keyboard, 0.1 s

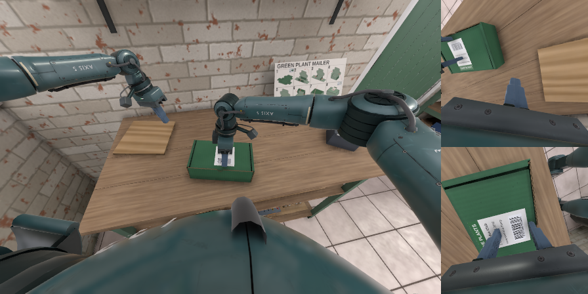R 17 439 347, -1 100 -6, -7 -6 -100, 58. L -215 352 462, 30 96 -2, -83 27 49, 0. Base. Head 8 48. Camera 533, 0 74 67, 100 0 0

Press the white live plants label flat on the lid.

R> s3 z24
